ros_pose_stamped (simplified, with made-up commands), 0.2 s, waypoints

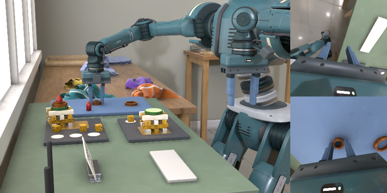R 448 -403 31, 0 1 -100, -97 26 0, 34. L 309 316 157, 0 0 -100, 97 -25 0, 50. Base. Camera 999 1126 382, -44 -87 -20, -89 45 0
right_pose: {position: {x: 0.4477, y: -0.4033, z: 0.0308}, orientation: {x: -0.610, y: 0.792, z: 0.003, w: 0.004}}
right_gripper: {position: 0.0337}
left_pose: {position: {x: 0.3086, y: 0.3161, z: 0.1572}, orientation: {x: -0.792, y: -0.610, z: 0.001, w: 0.001}}
left_gripper: {position: 0.0499}
base: {forward: 0.0000, left: 0.0000, turn_left: 0.000}

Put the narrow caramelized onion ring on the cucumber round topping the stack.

right_pose: {position: {x: 0.4477, y: -0.4033, z: 0.0498}, orientation: {x: -0.611, y: 0.792, z: 0.003, w: 0.004}}
right_gripper: {position: 0.0327}
left_pose: {position: {x: 0.3088, y: 0.3160, z: 0.1573}, orientation: {x: -0.792, y: -0.610, z: 0.001, w: 0.001}}
base: {forward: -0.0001, left: 0.0002, turn_left: 0.000}
